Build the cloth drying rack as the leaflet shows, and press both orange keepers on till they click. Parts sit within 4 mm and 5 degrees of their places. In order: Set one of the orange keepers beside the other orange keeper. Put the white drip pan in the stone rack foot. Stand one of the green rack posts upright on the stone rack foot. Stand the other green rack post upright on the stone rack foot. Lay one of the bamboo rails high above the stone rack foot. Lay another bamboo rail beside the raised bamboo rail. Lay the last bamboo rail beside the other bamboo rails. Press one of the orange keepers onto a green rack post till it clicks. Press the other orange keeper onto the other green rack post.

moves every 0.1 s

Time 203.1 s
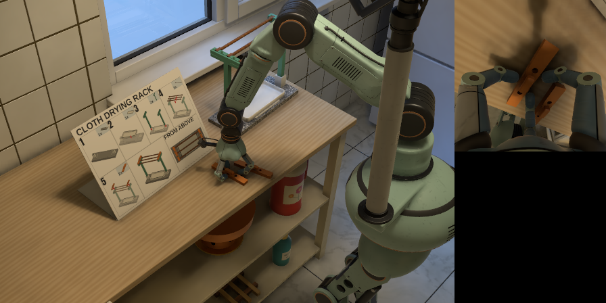C542 R504819574500600501562499578041t500471633i525514633m475514633e544680565

R500505500
R500505500
R500500500
hold
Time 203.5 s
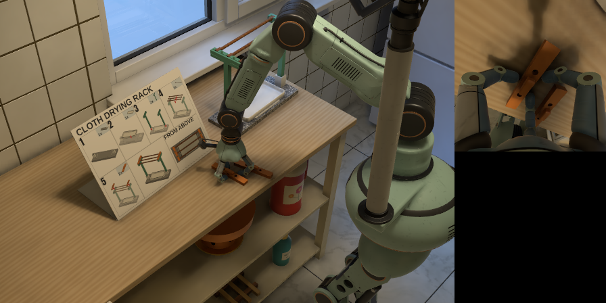C542 R504820574500600501562499578041t500471633i525514633m474514633e543681565

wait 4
Rt500502500i499499500m501500500
Rt500506500i496497500m505498500
Rt500506500
Ri496498500m504498500
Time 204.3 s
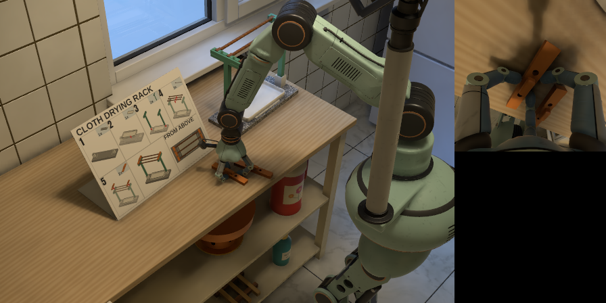C542 R504820574500600501562499578033t500476633i522512633m478513633e543681565

Rt500503500i495498500m504497500
Rt500497500i495498500m504497500
Rt500497500i500499500m504497500
Ri501500500m505497500
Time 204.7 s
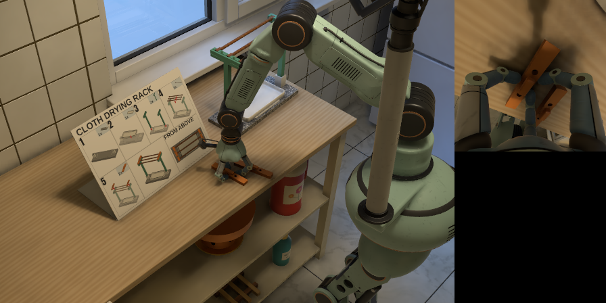C542 R504820574500600501562499578029t500474633i519511633m482510633e544681565

Rm505497500
Rm505497500
Rt500502499i498499499m501499499
Rt500506498i494496497m504498497
